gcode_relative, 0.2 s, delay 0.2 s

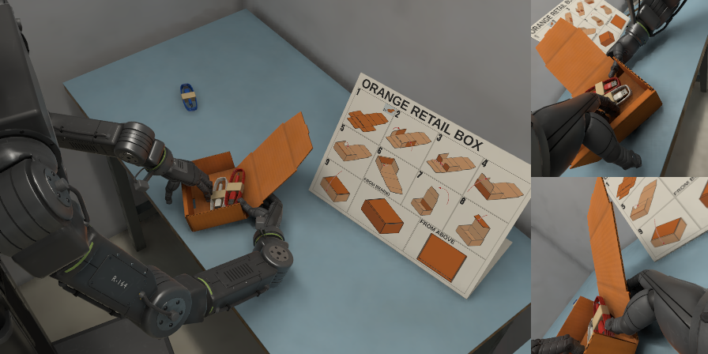R 472 34 846, -32 94 -12, 94 30 -14, 28, tips 11 16 105, 17 57 106, 3 56 105, -11 57 102, -23 58 92. L 344 101 829, -4 2 -100, -96 27 5, 73, tips 13 1 105, 18 -86 104, 5 -83 105, -11 -81 102, -23 -81 90. Base. Camera 161 -747 1878, 27 60 -75, 91 -41 0

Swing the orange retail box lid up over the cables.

T1 G91 G1 X4.2 Y-3.4 Z8.0 A0.4 B5.0 C-5.2 S24.9
T1 M100 (thumb) 1.0 4.9 0.0
T2 G91 G1 X0.9 Y-0.7 Z-5.3 A-0.4 B0.2 C-0.5 S71.3
T2 M100 (index) 0.4 4.6 0.7
T2 M100 (middle) -0.5 1.1 -0.4
